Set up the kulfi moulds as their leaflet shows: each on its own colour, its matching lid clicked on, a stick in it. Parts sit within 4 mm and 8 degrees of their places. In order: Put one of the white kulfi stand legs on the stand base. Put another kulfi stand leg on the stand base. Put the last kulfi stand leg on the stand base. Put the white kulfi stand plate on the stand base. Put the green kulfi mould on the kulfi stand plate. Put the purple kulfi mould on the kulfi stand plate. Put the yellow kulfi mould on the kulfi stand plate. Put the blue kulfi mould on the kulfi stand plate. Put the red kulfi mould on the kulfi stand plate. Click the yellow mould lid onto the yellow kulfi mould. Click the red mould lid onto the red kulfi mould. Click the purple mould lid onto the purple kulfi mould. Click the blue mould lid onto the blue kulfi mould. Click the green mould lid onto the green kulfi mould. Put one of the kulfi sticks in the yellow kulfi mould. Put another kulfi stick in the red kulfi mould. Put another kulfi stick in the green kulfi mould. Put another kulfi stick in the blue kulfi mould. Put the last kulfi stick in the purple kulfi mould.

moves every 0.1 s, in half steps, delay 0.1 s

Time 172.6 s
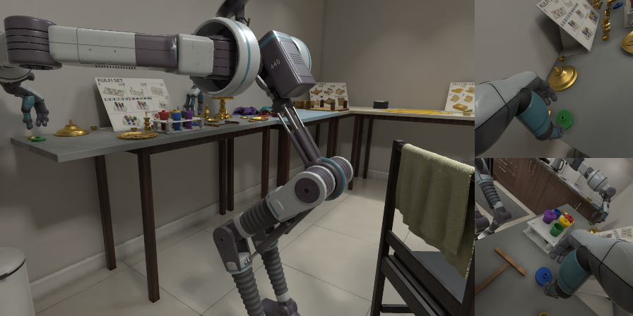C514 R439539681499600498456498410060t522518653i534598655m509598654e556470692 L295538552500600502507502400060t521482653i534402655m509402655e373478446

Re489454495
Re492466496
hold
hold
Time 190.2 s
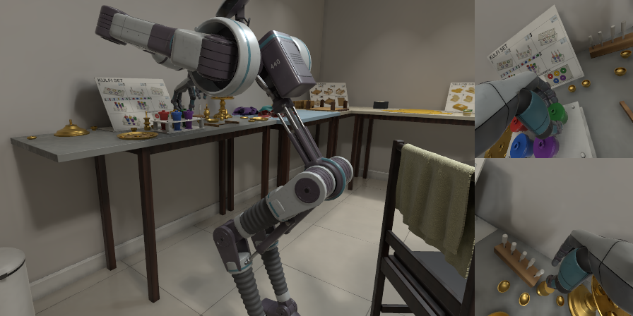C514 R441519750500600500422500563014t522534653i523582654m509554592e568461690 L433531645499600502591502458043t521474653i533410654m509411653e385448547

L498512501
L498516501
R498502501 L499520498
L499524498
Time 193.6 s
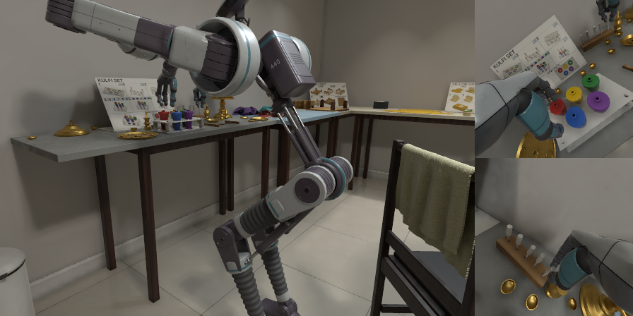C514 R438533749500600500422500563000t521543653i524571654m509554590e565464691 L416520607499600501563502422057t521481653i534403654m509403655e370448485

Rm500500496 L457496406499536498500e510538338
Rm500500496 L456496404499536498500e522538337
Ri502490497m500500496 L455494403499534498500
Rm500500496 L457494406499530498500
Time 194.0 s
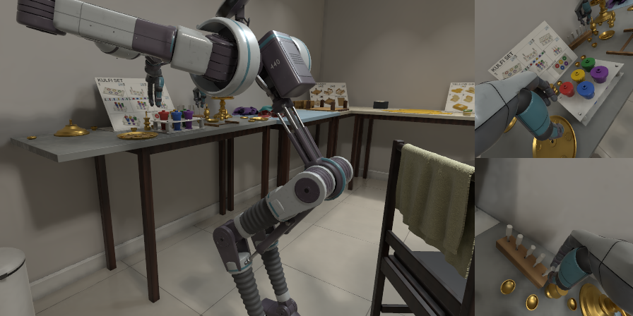C514 R438533749500600500422500563000t521543652i524571655m509554585e565464691 L407520588498600501540501408057t521481653i534403654m509403655e374456452

Rm500500496 L464496421499522498500
Rm500500496 L472498439499516498500
L483498468
R501502502m500501498
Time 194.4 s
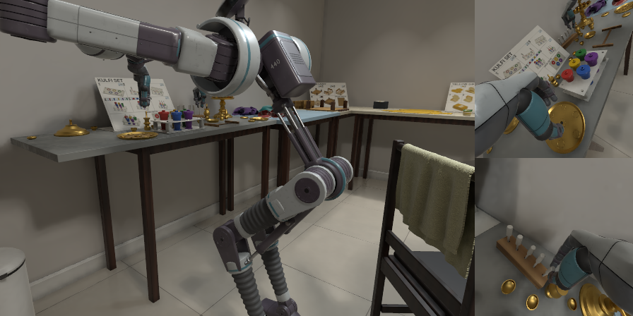C514 R438533749500600500422500563000t521543652i525571655m509554580e565464691 L400519572499600501526501403057t521481653i534403654m509403655e380463434

hold
hold
R500466500
R498432494
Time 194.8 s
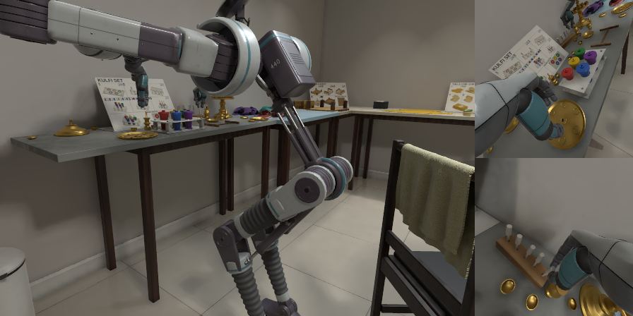C514 R438533749500600500422500563000t521543652i525571655m509555579e565464690 L400519572499600500526500403057t521481653i534403654m509403655e380463434

R496418472e510470493
R491434443e510470493
R487456415e516478495 Le502494499
R485476397499498498500e513500498
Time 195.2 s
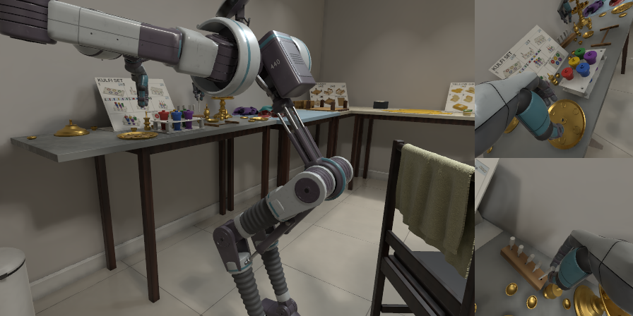C514 R437518741500600500422500563000t521543652i525571655m509555579e568458689 L400519572499600500526500403057t521481653i534403654m509403655e380463434

R482486390499496498500e512506499
R482488390499496498500t503510498m500501500 L500502500
R482486390499496498500
R483484387499496498500
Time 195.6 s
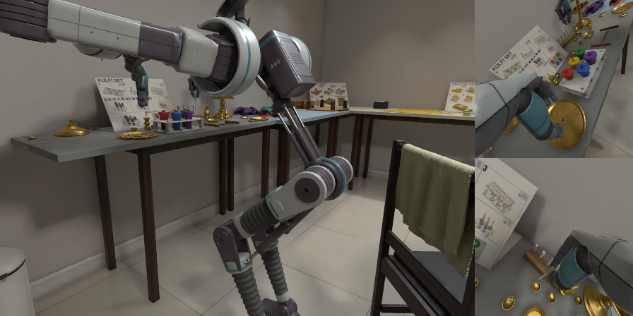C514 R434514719500600501421500561000t521543653i525572655m509555579e570459689 L400519572499600500526500403057t521481653i534403654m509403655e380462434

R483486387499496498500e489480498
R483486387499494498500
R481486388
R483486387499496498500
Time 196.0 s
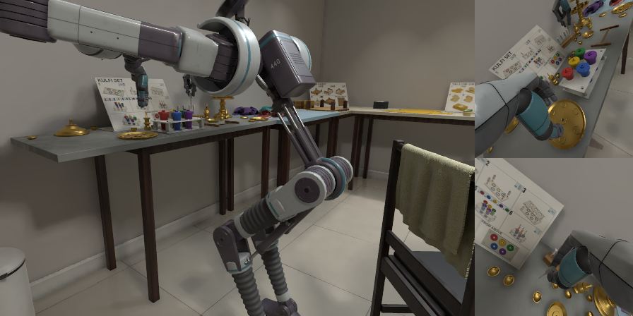C514 R431511695501600501419500558000t522544653i525572655m509556579e567455689 L400519572499600500526500403057t521481653i534403654m509403655e380462434

R484486388498496497500e466496503
R484486388498494497500e461492502
R482486390e455486501
R481482388500496500500e449470495
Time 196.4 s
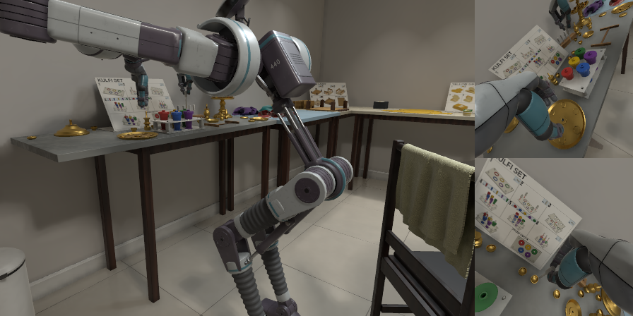C514 R427509672502600501417501556000t522544653i525572655m509556579e559453689 L400519572499600500526500403057t521481653i534403654m509403655e380462434

R483486387499496498500e443470494
R483484387499496498500e442466493
R482484390499496498500e436466490
R483486391e433462486
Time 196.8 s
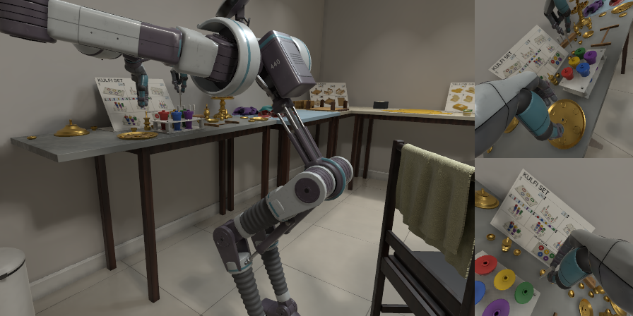C514 R424505649502600501416501554000t522544653i525572655m509556579e547446687 L400519572499600500526500403057t521481653i534403654m509403655e380462434

R486490406499498498500e438468486
R490490430499498498500e453474488
R495494463
R498498487
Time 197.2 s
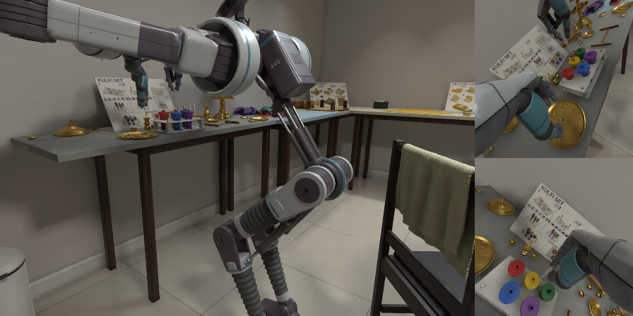C514 R421503632503600501415502553000t522544653i525572655m509556579e537441685 L399519572499600500526500403057t521481653i534403654m509403655e380462434

R500500500
hold
hold
hold
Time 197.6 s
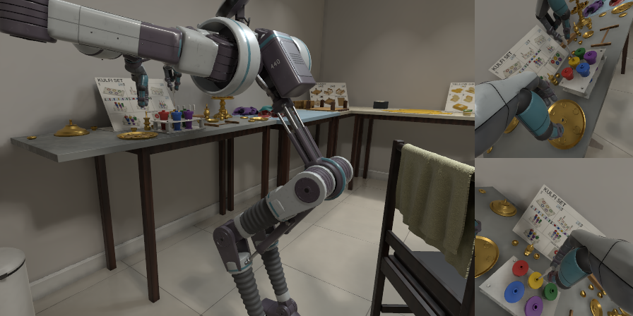C514 R421503631503600501415502553000t522544653i525572655m509556579e536441685 L400519572499600500526500403057t521481653i534403654m509403655e380462434

R498508501
R498514501502500499500
R500512500
R500506500
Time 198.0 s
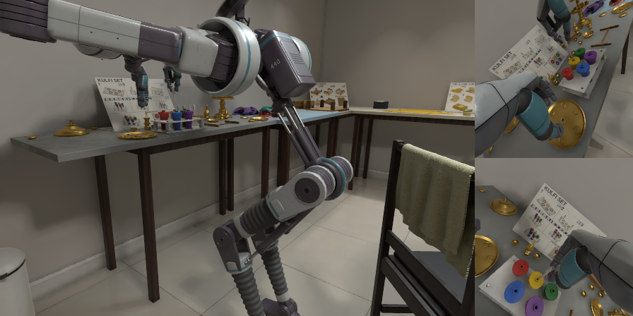C514 R421505631504600501415502553000t522544653i525572655m509556579e536441685 L400519572499600500526500403057t521481653i534403654m509403655e380462434

hold
R500500500
R500500500
R500510500
R500522500
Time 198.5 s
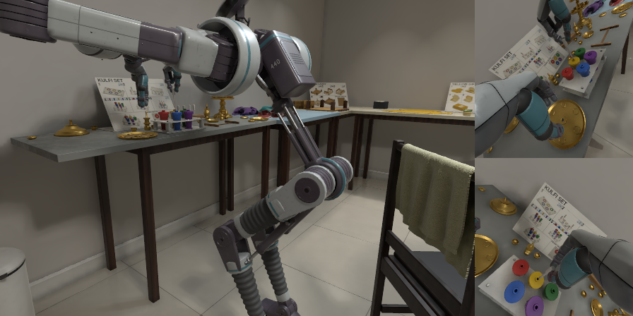C514 R421505631504600502415502553000t522544653i525572655m509556579e536442685 L400519572499600500526500403057t521481653i534403654m509403655e380462434

R500534500
R500540500e495512503
R500544500
R502546499
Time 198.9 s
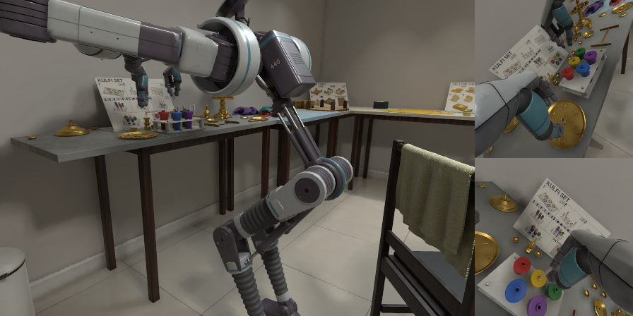C514 R421512631504600501415503553000t522544653i525572655m509556579e534445686 L400519572499600500526500403057t521481653i534403654m509403655e380462434

R502546499
R500542500
R500532500
R500522500
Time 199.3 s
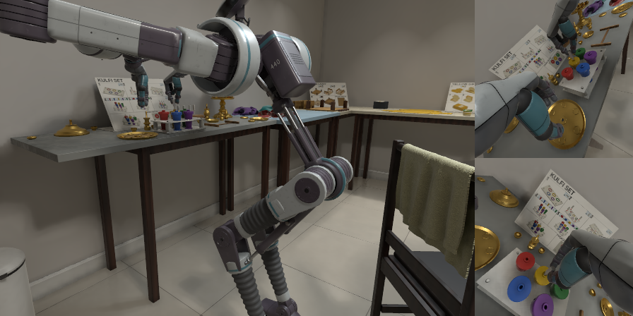C514 R421521631504600501415503553000t522544653i525572655m509556579e533450687 L400519572499600500526500403057t521481653i534403654m509403655e380462434

R500510500
R500504500
hold
hold
Rt501505499i500495499
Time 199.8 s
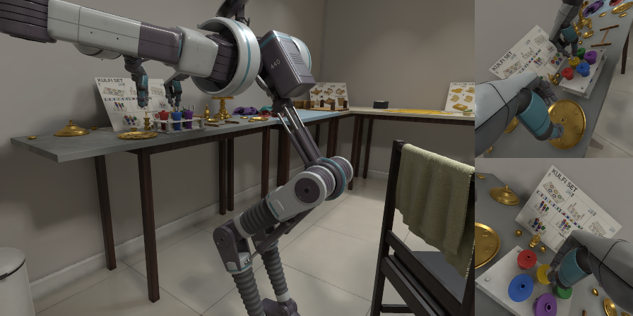C514 R421523631504600501415502553000t522544653i525572655m509556579e533450687 L400519572499600500526500403057t521481653i534403654m509403655e380462434

Rt499500500i500499500
R500498500t500499500i500501500
Re498494497
Rt501499500i500501500
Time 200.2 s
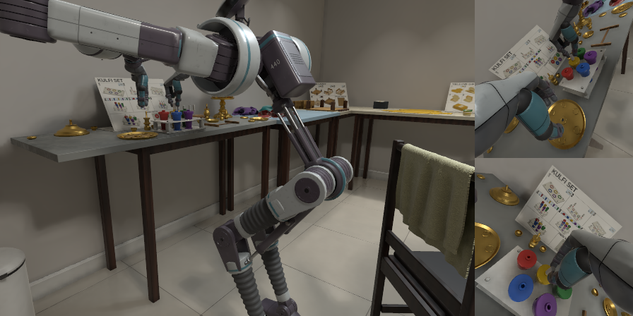C514 R421523631504600501415502553002t521542653i524574655m509556579e533450687 L400519572499600500526500403057t521481653i534403654m509403655e380462434

hold
Rt500495500i499505500m500500501
Rt500494500i499506500m500501504
Rm500499508
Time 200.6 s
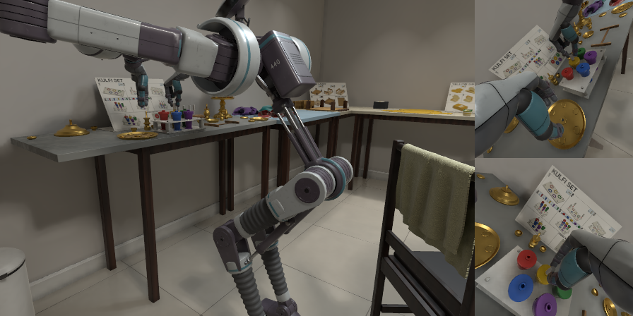C514 R421523631504600501415502553008t521538653i524577655m509556580e533450687 L400519572499600500526500403057t521481653i534403654m509403655e380462434

Rm500496507
Rm500499508
Rm500502504
Rm500502504
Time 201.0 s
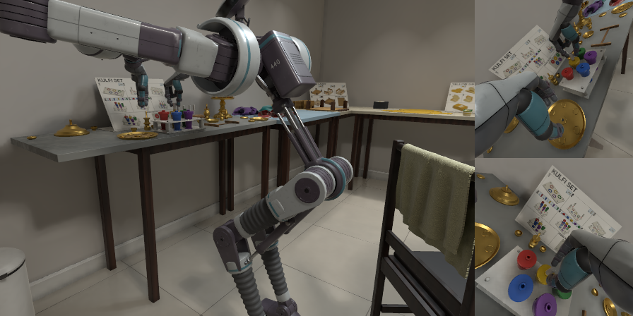C514 R421523631504600501415502553011t522536653i524580655m509554589e533450687 L400519572499600500526500403057t521481653i534403654m509403655e380462434

Rm500500503
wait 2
Rm500500501
hold
R500486500
R500462500
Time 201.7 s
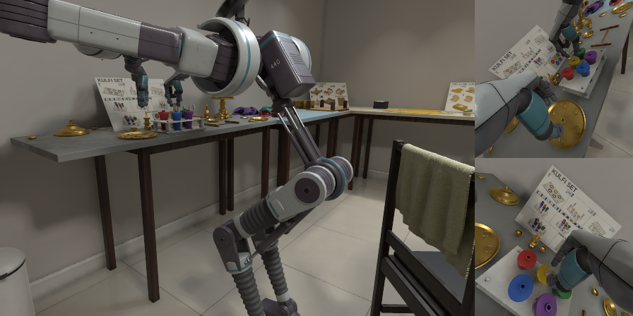C514 R421523631504600501415502553011t522536653i524580655m509555593e533449687 L400519572499600500526500403057t521481653i534403654m509403655e380462434

R499452520t500498500i499502499
R495466554e534490501
R492486587e545506506
R490498605e547518510
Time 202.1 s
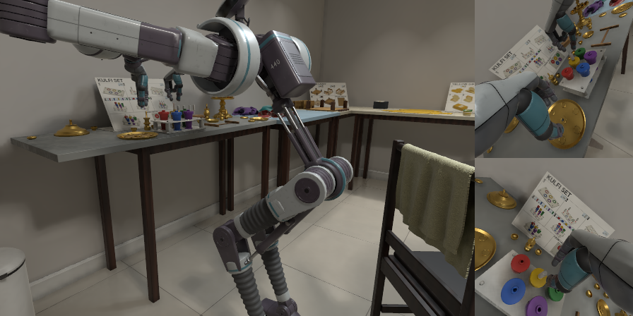C514 R420515638504600502415502553013t521534653i523581654m509555593e539448687 L400519572499600500526500403057t521481653i534403654m509403655e380462434

R488504613499502503500e544524509
R488506613
R487506611
R488504613501502502500
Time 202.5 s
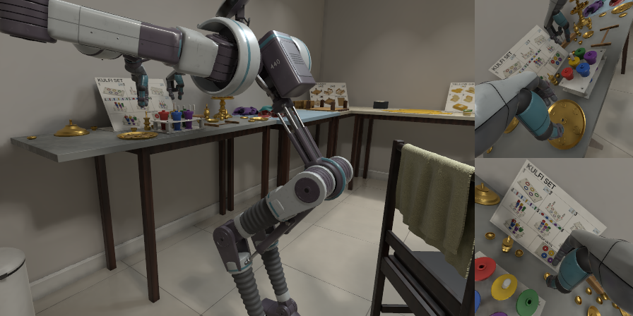C514 R418516661503600501415502553014t521534653i523582654m509555593e547453689 L400519572499600500526500403057t521481653i534403654m509403655e380462434

R488506613e522516505
R488506613499502503500e517514503
R487506611e511510502
R488506613499502503500
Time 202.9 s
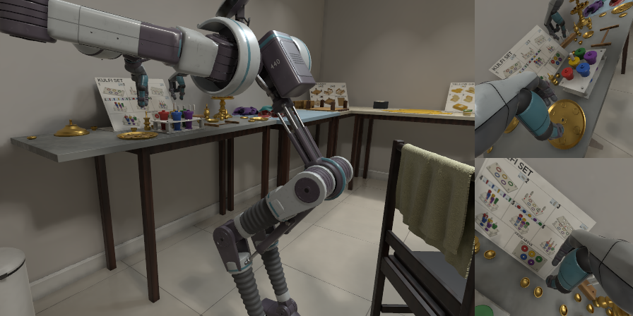C514 R415517684502600500416502554014t521534653i523582654m509555593e550456690 L400519572499600500526500403057t521481653i534403654m509403655e380462434

R488504613502502503500
R488504613502502503500
R489506610501502502500e489512502
R487506611499502503500e484508501
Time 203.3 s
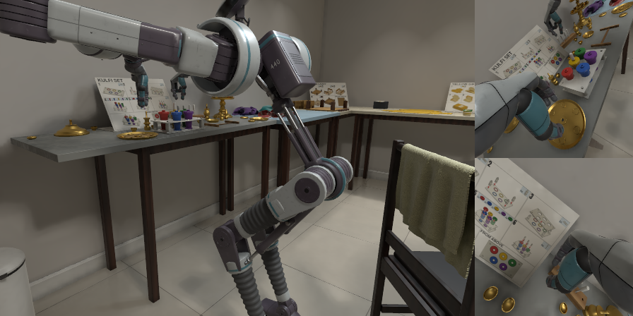C514 R413518708501600500416501555014t521534653i523582654m509555593e549459691 L400519572499600500526500403057t521481653i534403654m509403655e380462434

R488504601e481508500
R492504582e479512502
R494502552e484508501
R497500524e493500500
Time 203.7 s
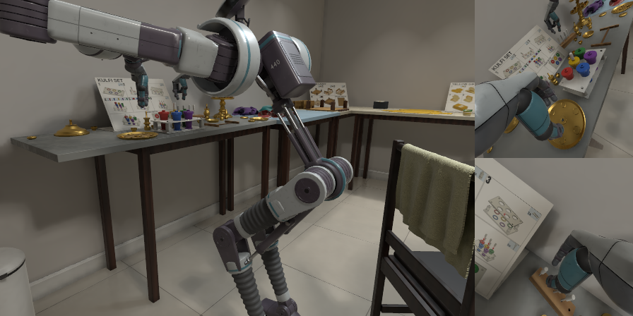C514 R410519727501600499417501555014t521534653i523582654m509555593e545461691 L400519572499600500526500403057t521481653i534403654m509403655e380462434

hold
hold
hold
R490518492
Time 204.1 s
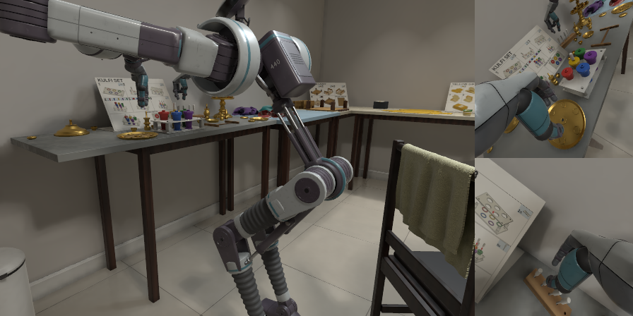C514 R410519728500600499417500555014t521534653i523582654m509555593e545461691 L400519572499600500526500403057t521481653i534403654m509403655e380462434

R480538484501502502500
R479552483
R485552488t500502500
R494546494t500505500i500497500
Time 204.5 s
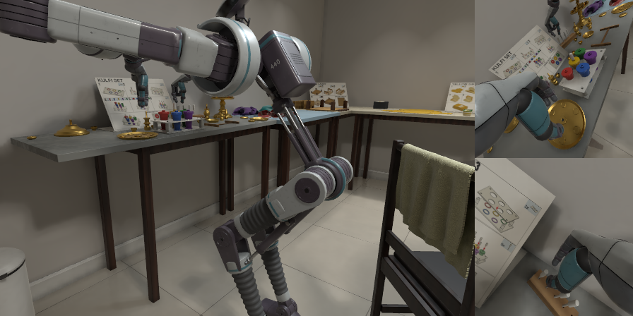C514 R407527726500600500417500556014t521534653i523582654m509555593e542464691 L399519572499600500526500403057t521481653i534403654m509403655e380462434

R499536498t500505500e496506501
R501518502t500505500e496500501
Rt500504500i500497500
R500500500t500504500i500497500
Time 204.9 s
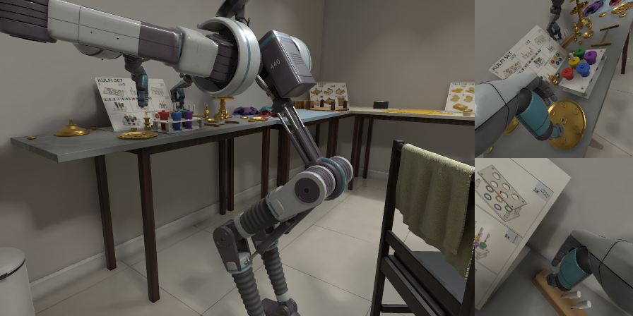C514 R406533726500600500417500556007t522539653i523579654m509555593e541465691 L400519572499600500526500403057t521481653i534403654m509403655e380462434

Rt500504500i501497500
Rt500504500i501497500
Rt500504500i501497500
Rt500504500i500497500
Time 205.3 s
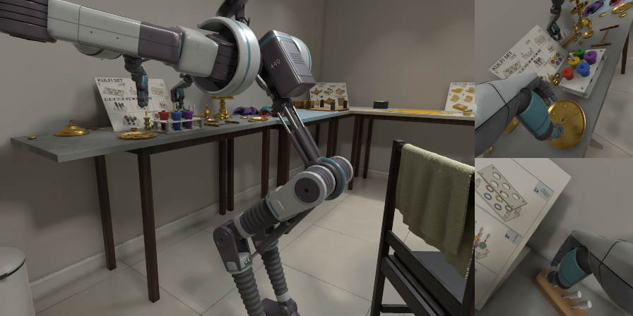C514 R406533726499600500417500556001t522543653i524576655m509555593e541465691 L400519572499600500526500403057t521481653i534403654m509403655e380462434

Rt500502499i500499499
Rt500506498i500494498m500500497
Rt501510496i502490497m500499496
hold
